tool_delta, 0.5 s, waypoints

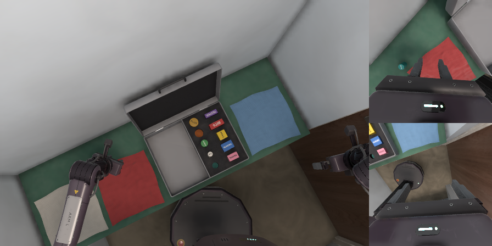R 503 977 43, 0 100 0, 97 0 24, 110. L -282 1176 58, 8 98 19, 93 0 -36, 40. Base. Camera 2110, 0 98 18, 100 0 0

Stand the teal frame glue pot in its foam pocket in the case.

R500500499 L443400513500500498500 B500500500
